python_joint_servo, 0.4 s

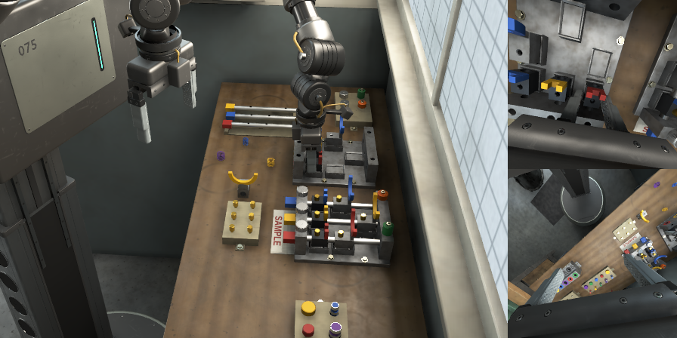R joints 134 -5 -96 119 -57 32 -138, 312 42 406, 0 0 -100, 0 100 0, 110. L joints 74 70 -109 110 -57 -20 -27, 378 473 49, 7 3 -100, 47 -89 0, 37. Torso joints 875. Base. Camera 875 -576 964, -42 65 -63, 84 54 0
right.servo_j([2.343, -0.092, -1.673, 2.080, -0.995, 0.566, -2.411])
right.gripper.move(0.110)
left.servo_j([1.285, 1.222, -1.905, 1.918, -0.989, -0.354, -0.466])
left.gripper.move(0.037)
torso.move(0.875)
base.move(0.000, 0.000, 0.000)

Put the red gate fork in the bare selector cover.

right.servo_j([2.345, -0.092, -1.670, 2.082, -0.994, 0.566, -2.407])
left.servo_j([1.375, 1.301, -1.865, 2.002, -1.124, -0.302, -0.464])
